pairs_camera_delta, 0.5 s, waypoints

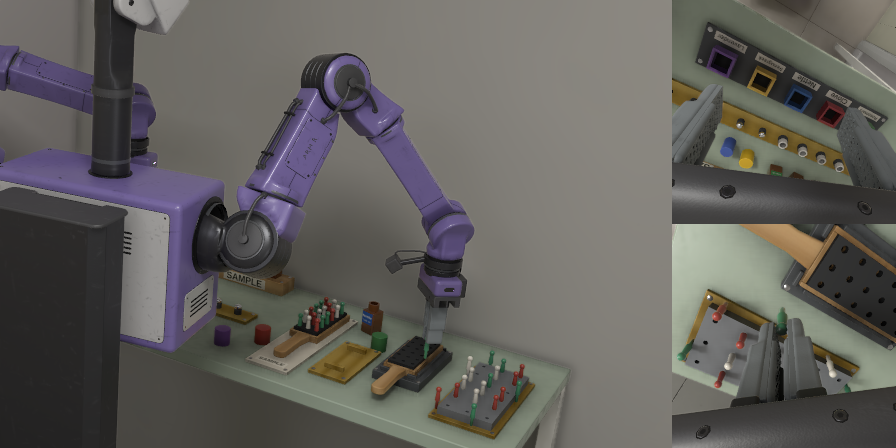R 175 201 1802, -10 95 31, -23 -32 92, 9. L -403 -21 1924, -10 95 31, -98 -15 13, 94. Base. Camera 847, 10 -95 -31

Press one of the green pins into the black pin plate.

R: position x=-52 y=-4 z=+58 rotation rx=+0.3 ry=+0.0 rz=+0.2 grip=-8 | L: position x=+0 y=+0 z=+0 rotation rx=+0.0 ry=+0.0 rz=-0.1 | base forward=+0 left=+0 turn_left=+0.0
